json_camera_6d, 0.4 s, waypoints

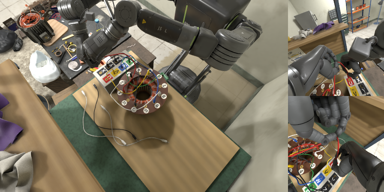R -199 -155 666, 49 35 80, -38 91 -16, 1, tips 18 33 107, 19 55 108, 7 44 71, -10 40 63, -21 39 56. L -197 -162 566, -35 18 92, 74 -55 39, 0, tips 18 -40 107, 19 -52 108, 6 -45 63, -10 -43 56, -22 -41 51. Base. Camera 832, -2 -37 -93
{"right": {"position": [-0.199, -0.155, 0.666], "rotation": [0.786, 0.224, -0.577, -0.379, 0.911, -0.162], "gripper": 0.001, "thumb": [0.018, 0.033, 0.107], "index": [0.019, 0.055, 0.108], "middle": [0.007, 0.044, 0.071], "ring": [-0.010, 0.040, 0.063], "little": [-0.021, 0.039, 0.056]}, "left": {"position": [-0.197, -0.162, 0.566], "rotation": [-0.580, -0.812, -0.061, 0.735, -0.555, 0.389], "gripper": 0.000, "thumb": [0.018, -0.040, 0.107], "index": [0.019, -0.052, 0.108], "middle": [0.006, -0.045, 0.063], "ring": [-0.010, -0.043, 0.056], "little": [-0.022, -0.041, 0.051]}, "base": [0.000, 0.000, 0.000]}

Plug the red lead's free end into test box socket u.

{"right": {"position": [-0.199, -0.155, 0.666], "rotation": [0.786, 0.223, -0.577, -0.378, 0.911, -0.162], "gripper": 0.001, "thumb": [0.018, 0.044, 0.102], "index": [0.021, 0.046, 0.104], "middle": [0.007, 0.044, 0.066], "ring": [-0.010, 0.040, 0.058], "little": [-0.021, 0.040, 0.053]}, "left": {"position": [-0.197, -0.162, 0.566], "rotation": [-0.580, -0.812, -0.062, 0.735, -0.555, 0.389], "gripper": 0.000, "thumb": [0.020, -0.058, 0.095], "index": [0.022, -0.036, 0.096], "middle": [0.006, -0.044, 0.063], "ring": [-0.010, -0.042, 0.056], "little": [-0.021, -0.041, 0.051]}, "base": [0.000, 0.000, 0.000]}
